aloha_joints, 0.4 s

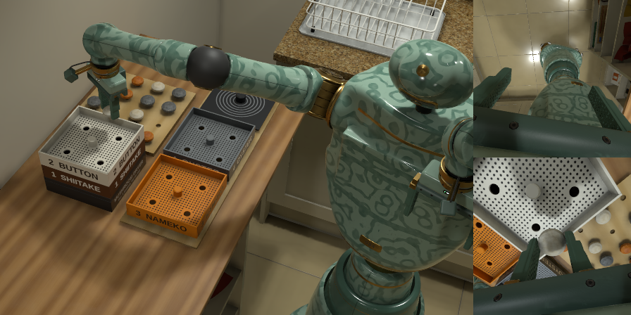R joints 128 23 103 72 -99 -92 -48, 338 -677 192, 0 0 -100, -23 -97 0, 37. L joints 138 41 -81 114 -97 136 -149, 308 161 377, 0 0 -100, 0 -100 0, 110. Torso joints 332. Base. Camera 1183 330 1327, -57 -41 -71, -62 78 5
[2.410, 0.724, -1.416, 1.995, -1.686, 2.381, -2.595, 1.00, 2.239, 0.410, 1.794, 1.256, -1.721, -1.598, -0.833, 0.33, 0.332, 0.000, 0.000, 0.000]

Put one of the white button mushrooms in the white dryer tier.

[2.411, 0.724, -1.416, 1.994, -1.685, 2.382, -2.596, 1.00, 2.187, 0.287, 1.901, 1.177, -1.711, -1.624, -0.604, 0.32, 0.332, 0.000, 0.000, 0.000]
